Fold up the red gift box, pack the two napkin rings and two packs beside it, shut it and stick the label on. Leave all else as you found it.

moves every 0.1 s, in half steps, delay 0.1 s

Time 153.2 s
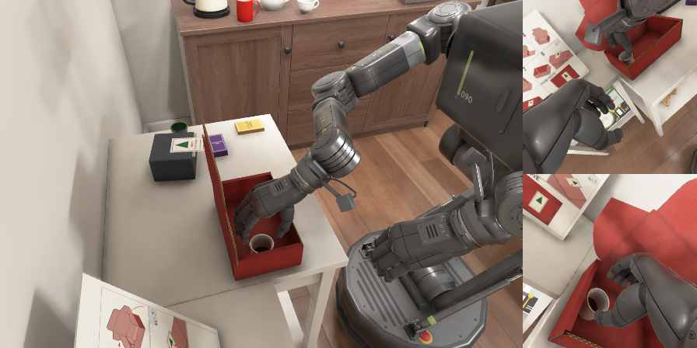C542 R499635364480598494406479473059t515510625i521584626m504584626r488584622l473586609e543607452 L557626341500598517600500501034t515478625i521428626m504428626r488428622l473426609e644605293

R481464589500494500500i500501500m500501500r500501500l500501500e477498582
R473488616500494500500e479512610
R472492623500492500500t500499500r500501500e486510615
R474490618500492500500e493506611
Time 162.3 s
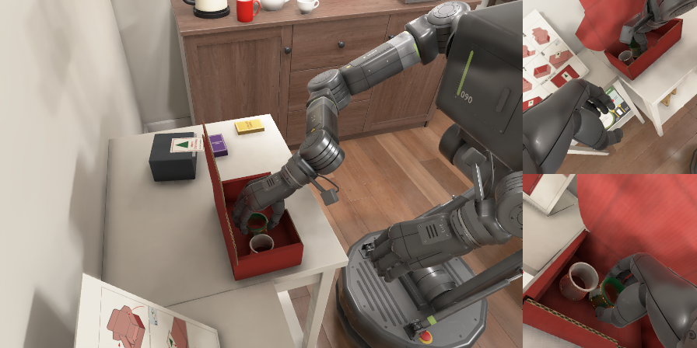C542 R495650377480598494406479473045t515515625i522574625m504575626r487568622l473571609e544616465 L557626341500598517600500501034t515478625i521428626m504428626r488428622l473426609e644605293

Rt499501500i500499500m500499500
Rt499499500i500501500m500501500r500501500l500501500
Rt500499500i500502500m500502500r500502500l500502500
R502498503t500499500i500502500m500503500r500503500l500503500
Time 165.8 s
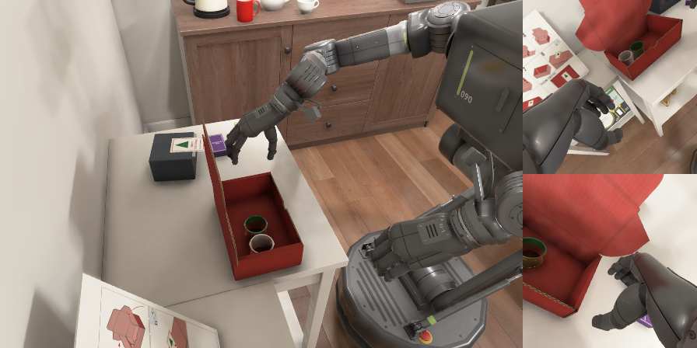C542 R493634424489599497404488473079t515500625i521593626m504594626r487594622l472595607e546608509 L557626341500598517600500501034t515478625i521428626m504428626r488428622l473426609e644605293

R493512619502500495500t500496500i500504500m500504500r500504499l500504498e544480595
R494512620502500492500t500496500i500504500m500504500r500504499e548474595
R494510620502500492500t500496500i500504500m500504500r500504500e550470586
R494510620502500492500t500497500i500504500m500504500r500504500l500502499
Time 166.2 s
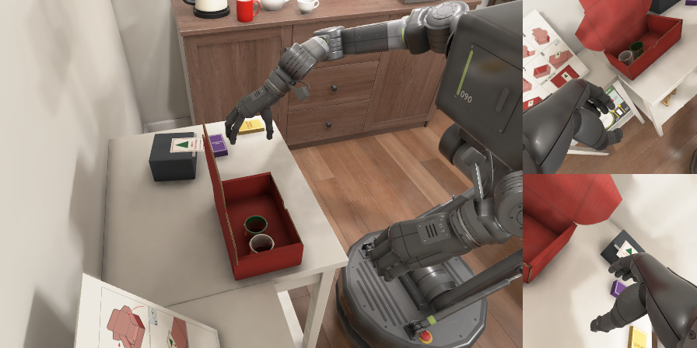C542 R491636445492600498404492473088t515495625i521598626m504598626r487598621l472599605e553605523 L557626341500598517600500501034t515478625i521428626m504428626r488428622l473426609e644605293

R494510620502500495500t501497499i500503499m500504499r500504500l500502499
R493512619502502495500t501497499i500503499m500504499r500504500l500503499
R494512620502502495500t500497499i500503499m500504500r500504500l500503499
R495510610502500495500l500502499
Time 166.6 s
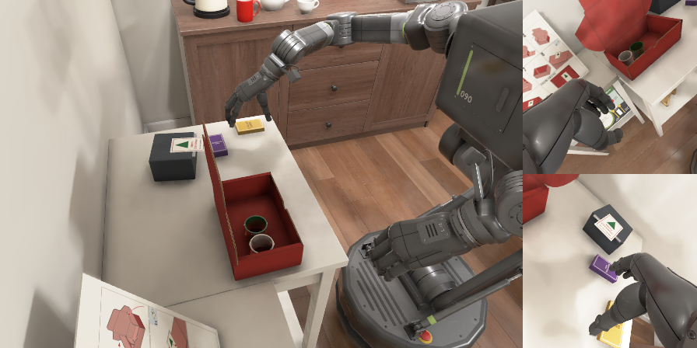C542 R490639471498600499404497474096t515491624i521603625m504603625r487604622l472602604e567598540 L557626341500598517600500501034t515478625i521428626m504428626r488428622l473426609e644605293

R497506573502500495500m500501500
R499500531501500497500
hold
hold
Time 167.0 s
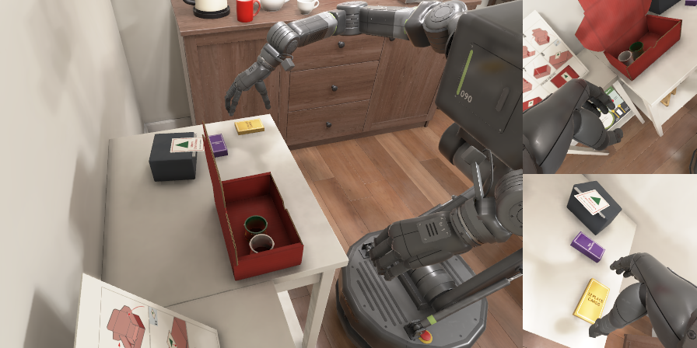C542 R490641484500600500404500474096t515489623i521605624m504605625r487606621l472603603e571595544 L557626341500599517600500501034t515478625i521428626m504428626r488428622l473426609e644605293

R501498497
hold
hold
R501500497
hold
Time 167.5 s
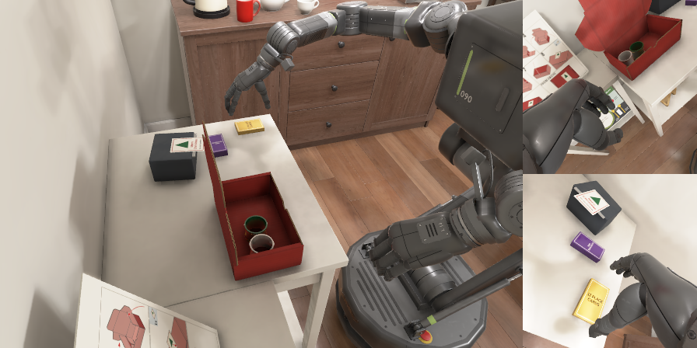C542 R489640484500600500404500474096t515489623i521605624m504605625r487606621l472603603e571595544 L557626341500599517600500501034t515478625i521428626m504428626r488428622l473426609e644605293

R501500497
hold
hold
R502498499
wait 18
R501532502
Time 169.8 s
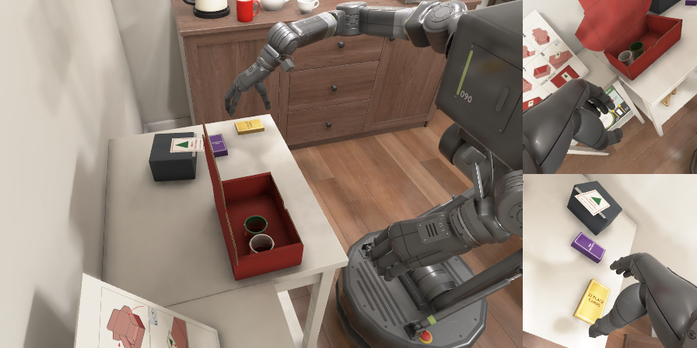C542 R489641483500600500404500474096t515489623i521605624m504605625r487606621l472603603e571595544 L557626341500599517600500501034t515478625i521428626m504428626r488428622l473426609e644605293

R499562503500502500500
R501572502
R499552503
R501536502
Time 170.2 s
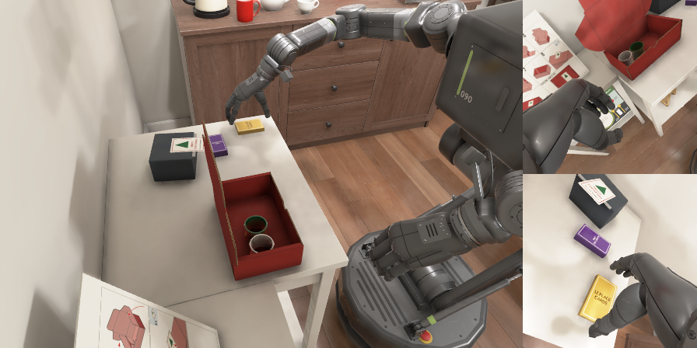C542 R489651484500600500403500475096t515489623i521605624m504605625r487606621l472603603e571599543 L557626341500599517600500501034t515478625i521428626m504428626r488428622l473426609e644605293

R500526500
R502514499
R502504499
hold
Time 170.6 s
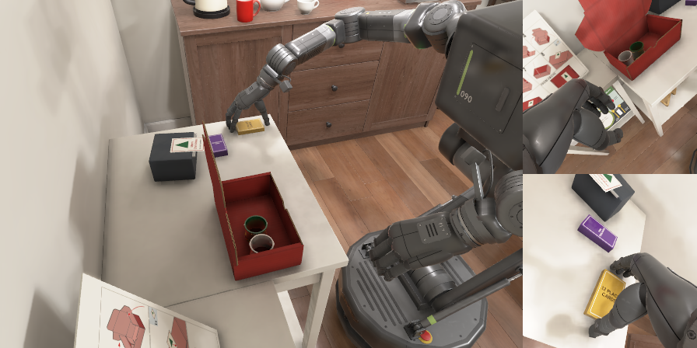C542 R489656484500600500403500475096t515489623i521605624m504605625r487606621l472603603e571600543 L557626341500599517600500501034t515478625i521428626m504428626r488428622l473426609e644605293

Rt500507501i500494501m500497500r500497500l500498501
Rt500512501i500488501m500491500r500491500l500494503
Rt500513501i500487501m500488500r500488500l500492504
Rt500505500i500496500m500489500r500488500
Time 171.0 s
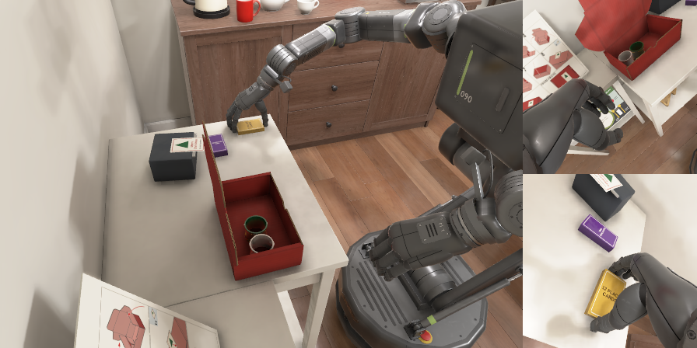C542 R489656484500600500403500475085t515498624i521596626m504599625r487600622l472599605e571600543 L557626341500599517600500501034t515478625i521428626m504428626r488428622l473426609e644605293

Rt500503501m500501500r500495500l500496502
Rt500511502i500496501r500499500
Rt500519501i500493501m500501500r501499500
Rm500498500
